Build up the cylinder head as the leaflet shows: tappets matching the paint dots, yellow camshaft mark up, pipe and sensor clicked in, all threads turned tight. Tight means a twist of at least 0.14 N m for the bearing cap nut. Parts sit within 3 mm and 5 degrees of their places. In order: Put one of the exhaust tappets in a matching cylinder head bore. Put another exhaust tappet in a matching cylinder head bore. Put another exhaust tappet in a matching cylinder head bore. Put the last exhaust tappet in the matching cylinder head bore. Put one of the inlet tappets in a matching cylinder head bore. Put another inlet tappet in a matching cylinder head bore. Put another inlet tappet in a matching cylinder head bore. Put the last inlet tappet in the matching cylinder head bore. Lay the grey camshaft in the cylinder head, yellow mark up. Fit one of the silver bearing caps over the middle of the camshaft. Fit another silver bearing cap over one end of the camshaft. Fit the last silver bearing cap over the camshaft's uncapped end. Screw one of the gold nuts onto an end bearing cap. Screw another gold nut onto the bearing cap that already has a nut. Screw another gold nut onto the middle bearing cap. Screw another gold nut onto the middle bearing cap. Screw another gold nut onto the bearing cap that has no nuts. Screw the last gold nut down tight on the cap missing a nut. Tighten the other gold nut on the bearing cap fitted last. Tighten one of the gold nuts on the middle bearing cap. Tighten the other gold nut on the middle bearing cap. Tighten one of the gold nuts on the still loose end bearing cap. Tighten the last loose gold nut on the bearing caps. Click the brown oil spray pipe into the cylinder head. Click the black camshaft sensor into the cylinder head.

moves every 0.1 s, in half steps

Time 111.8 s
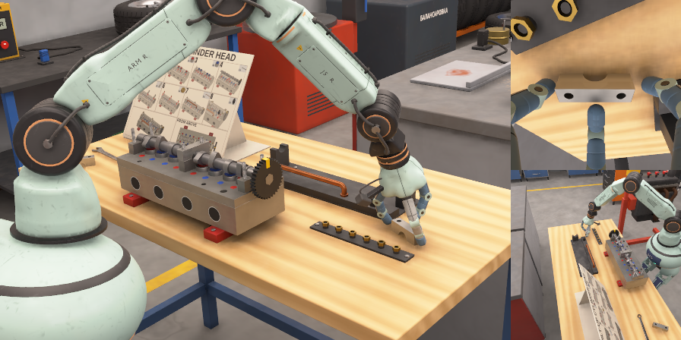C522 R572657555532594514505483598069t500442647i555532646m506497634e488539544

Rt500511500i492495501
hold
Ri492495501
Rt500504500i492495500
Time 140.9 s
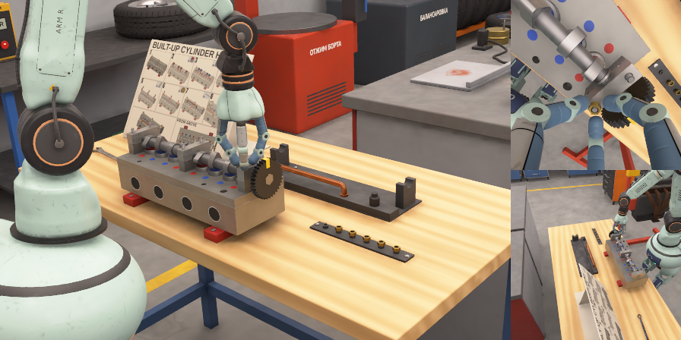C522 R489623563500600500593500463019t500482647i516509647m485509647e428500544

R500500500500382500500
R500500500500382500500
R500500500500382500500
R500500500500382500500
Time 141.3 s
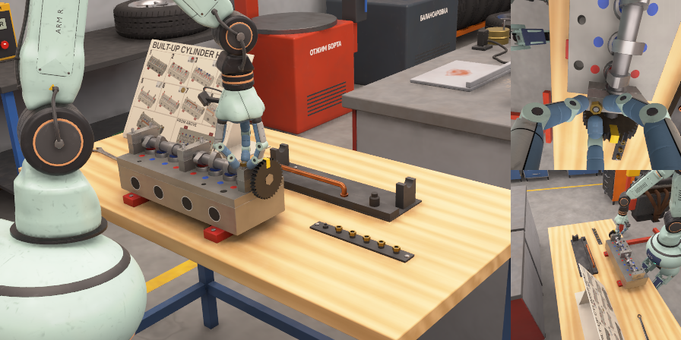C522 R489622563500600500587500550018t500482647i516509646m485507646e428500543

R500500500500384500500m499502500
R500500500500382500500m498503501
R500500500500386500500
R500500500500384500500m499500500
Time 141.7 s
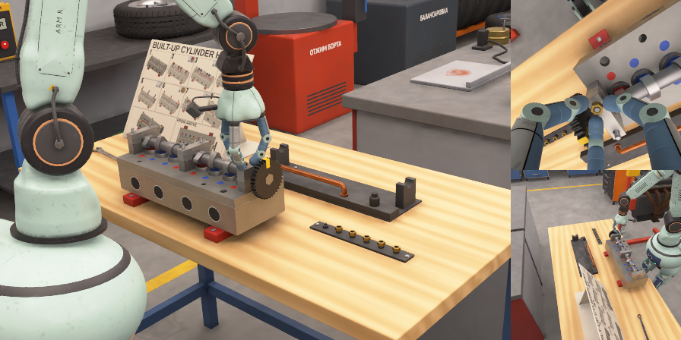C522 R489622563500600500516500599020t500482647i516509646m484509647e428500543

R500500500499384498500
R500500500499384498500
R500500500500384500500
R500500500500382500500
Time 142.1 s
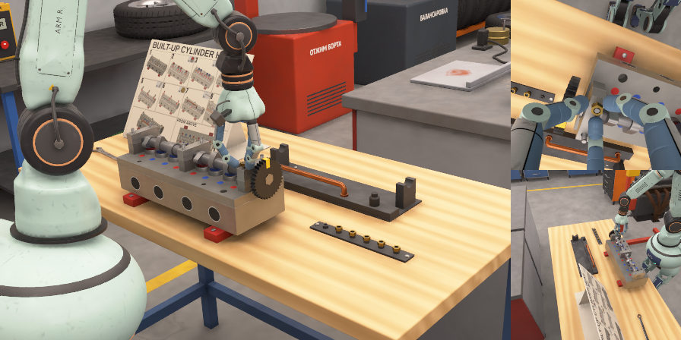C522 R489622563500600500433500574020t500482647i516509646m484509646e428500543

R500500500500412500500
R500500500500458500500
hold
hold
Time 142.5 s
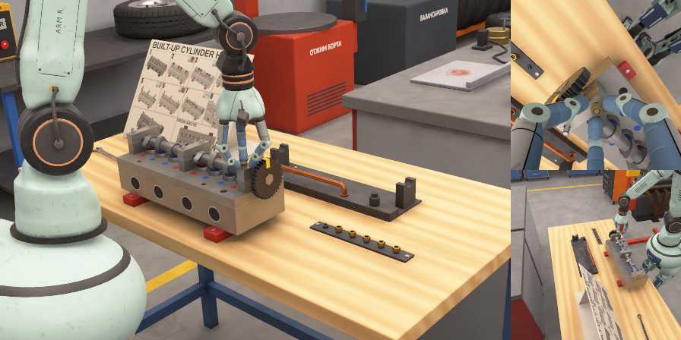C522 R489622563500600500409499541020t500482647i516509646m484509646e428500543

R499502503t500505500i496498500m504498500
R497502503
Rt500505500i496498500m504498500
R500500500500508500500t500501499i498499499m502499499
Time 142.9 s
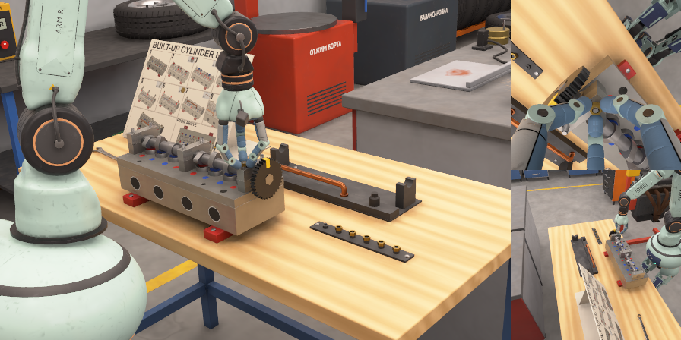C522 R489623563500600500409500542012t500486647i512507647m487507647e428500544

R500500500500546500500t500504498i496498498m504498498
R501500502500586500500t500503498i497498498
R498500501500604500500t500503499
R498500501500608500500i496499498
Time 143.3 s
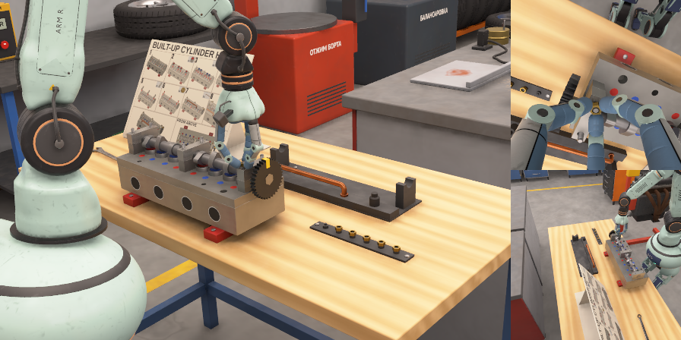C522 R489623563500600500444500583010t500487646i512506646m489507646e428500544

R500500500500608500500
R500500500501610502500m502498499
R500500500501608502500t500504498
R500500500500608500500m503498498
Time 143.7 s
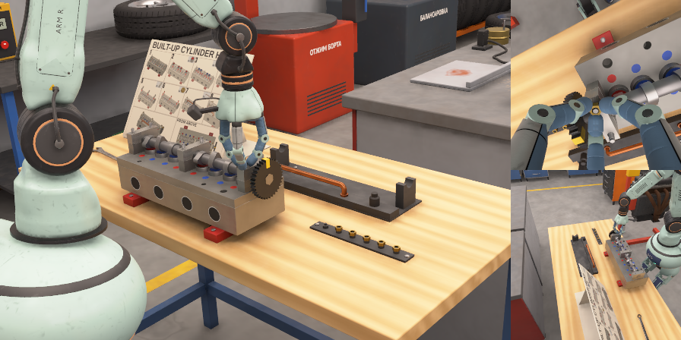C522 R489623563500600500524500597010t500487646i511506646m489506646e428500544

R499498503500608500500
R499498503500608500500
R500500500500608500500
R500500500501608502500
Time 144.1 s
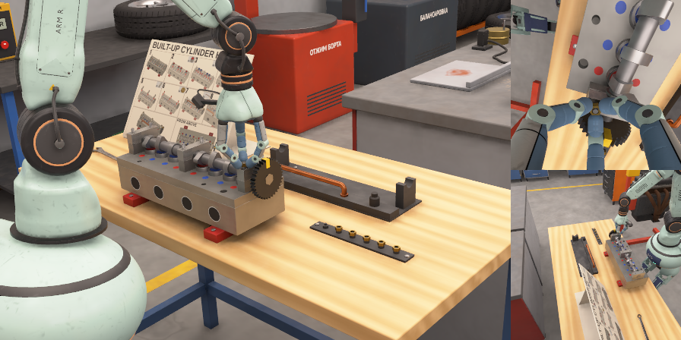C522 R489623563500600499587500549010t500487646i511507646m488507646e428500544

R500500500503610501500
R500500500500608500500
R500498500500608500500
R501500502500606500500
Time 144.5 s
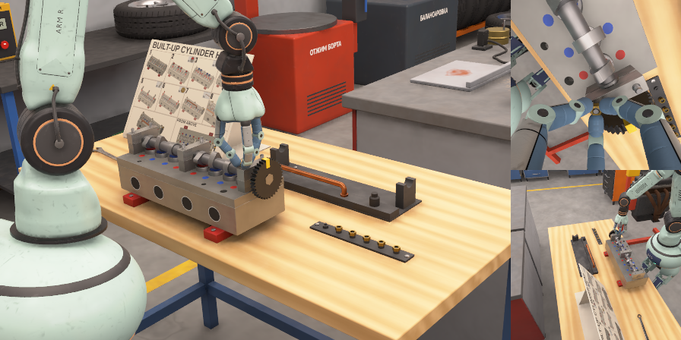C522 R489623563500600500595500467010t500487646i511507646m488507646e428500544

R500500500500608500500
R500498500500610500500
R500498500500608500500t500503499i497498499m504496498
R500500500500608500500
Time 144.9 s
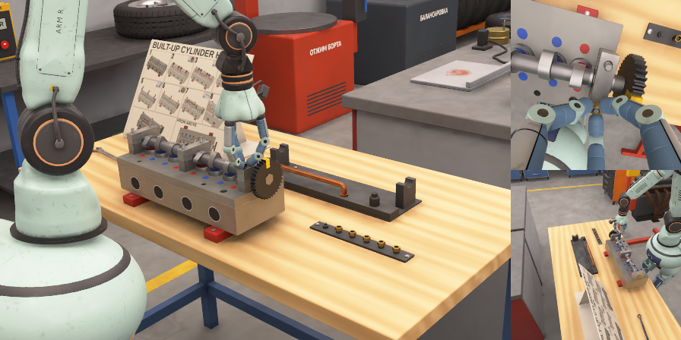C522 R489623563500600500541500409010t500488646i511507646m488507646e428500544

R500500500500610500500
R500500500500608500500
R500500500500608500500
R500500500500608500500
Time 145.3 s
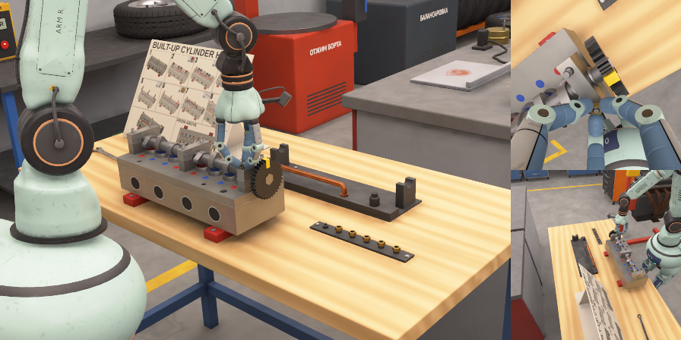C522 R489623563500600500460500408010t500487646i511507646m489506646e428500544

R500500500500610500500
R500500500500600500500
R499500503500564500500
hold
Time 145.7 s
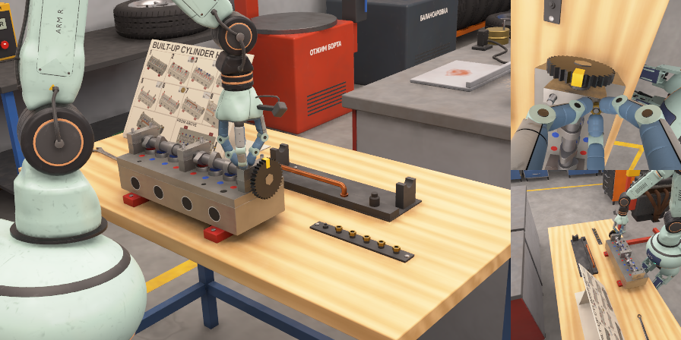C522 R489623563500600500411500454010t500487646i512507646m489506646e428500544

R500500500m502497499
R500500500500500500500
Rt500502499i497499499m502498499
Rt500501500i499500500m501499500
Rt500499500i501501500m499501500
Rt500497500i503502500m497502500
Rt500497500
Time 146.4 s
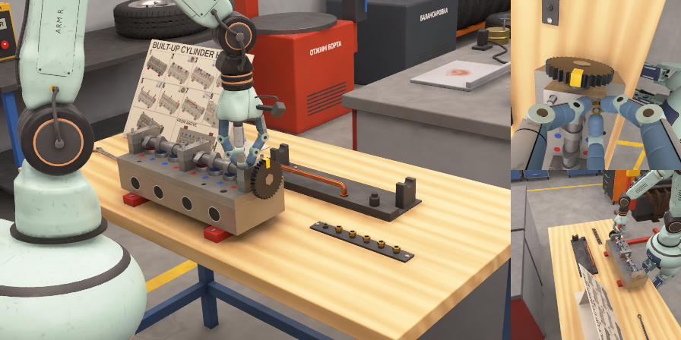C522 R489623563500600500410500456013t500486647i513507647m488507646e428500544

Ri502501500
Rt500498500
Rm499501500
R500500500500492500500
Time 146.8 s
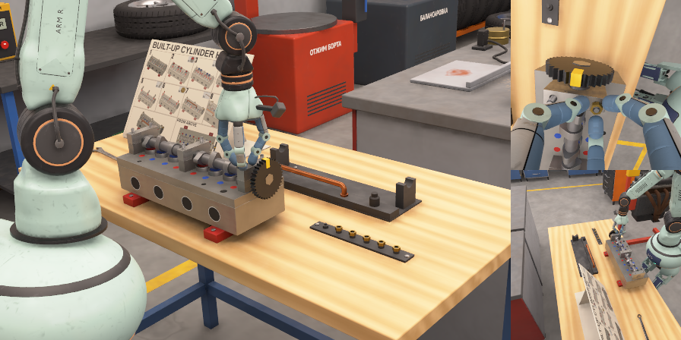C522 R489623563500600500411500455018t500483647i515508647m486508646e428500544

R500500500500450500500t500499500
R500498500500406500500
R500498500500388500500i500501500m499500500
R500500500500386500500
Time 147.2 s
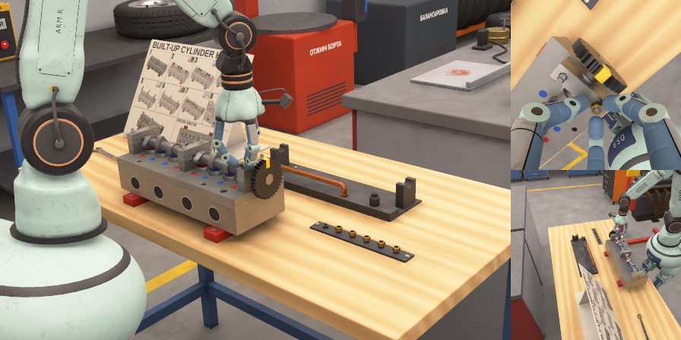C522 R489622563500600500460500408019t500482647i515509647m485509646e428500544

R500500500500384500500
R502500499500382500500
R502500499500382500500
R500500500500382500500
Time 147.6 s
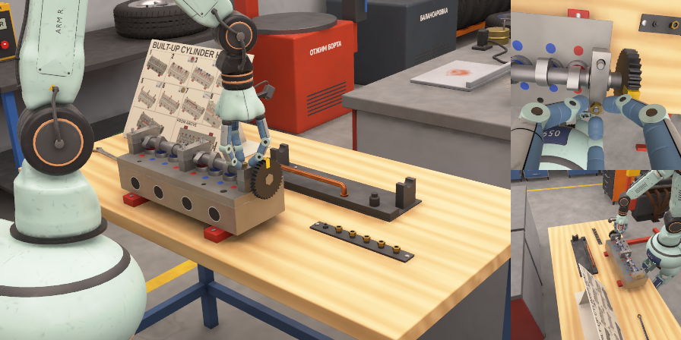C522 R489622563500600500546500411019t500482647i514509646m484509646e428500544

R500502500500384500500i502500500
R500500500502382499500i501500500
R500500500500382500500
R500500500500382500500
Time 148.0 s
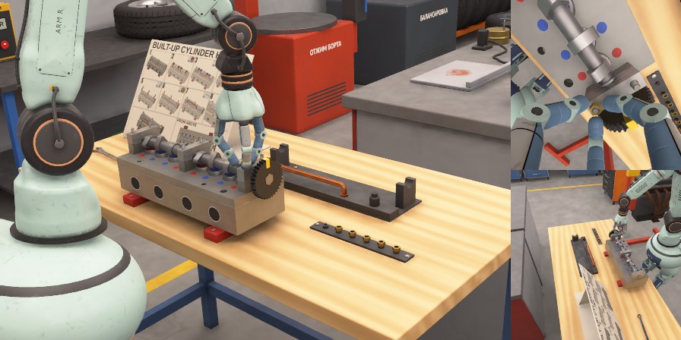C522 R489623563500600500598500481020t500482647i516509646m484509646e428500544

R500500500500382500500
R500500500500384500500
R500500500500384500500
R500500500500384500500
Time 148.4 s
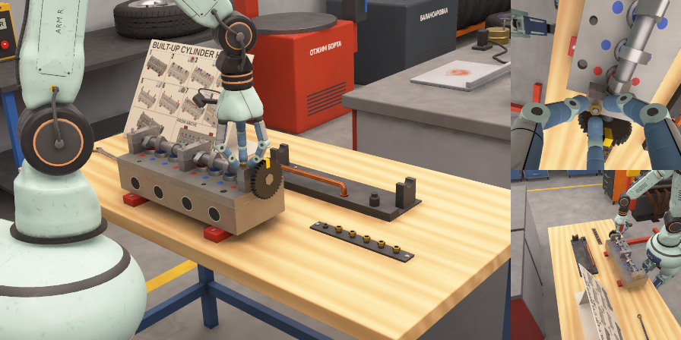C522 R489622563500600500577500564019t500482647i516509646m485508646e428500544

R500500500499382498500m500501501
R500502500499384498500
R500500500500384500500
R500500500500386500500
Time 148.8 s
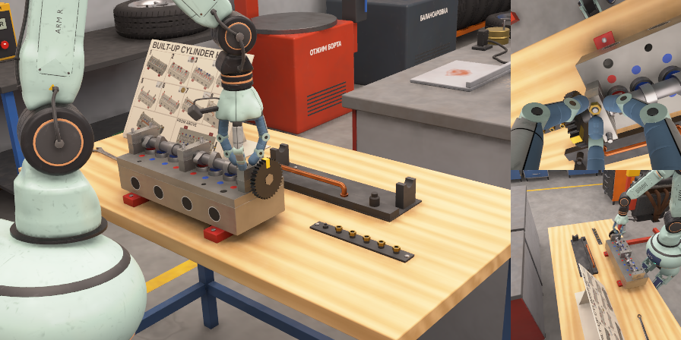C522 R489623563500600500499500600020t500482647i516509646m485509647e428500543

R500500500500384500500
R500500500498384501500
R500500500499382498500
R500500500499392498500
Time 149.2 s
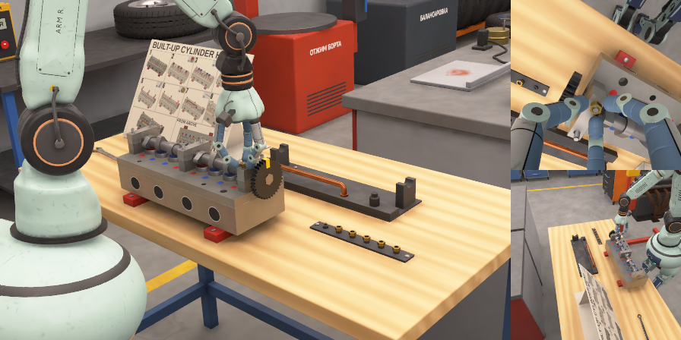C522 R489623563500600500422500562020t500482647i516509646m485509647e428500544

R500500500500434500500
R500500500500478500500
hold
R500500500500500500500
hold
